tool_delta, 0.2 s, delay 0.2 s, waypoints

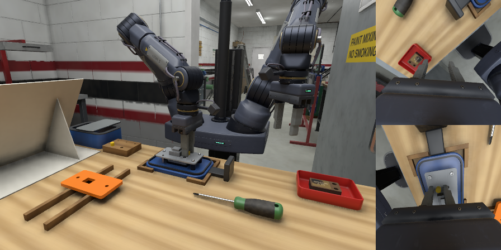R 1 264 618, 0 100 -1, -49 0 -87, 24. L 267 166 555, 0 100 0, -28 0 96, 52. Base. Camera 1198, 0 28 96, 100 -1 0

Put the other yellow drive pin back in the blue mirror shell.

R500500495501499500500 L501500500 B500500500
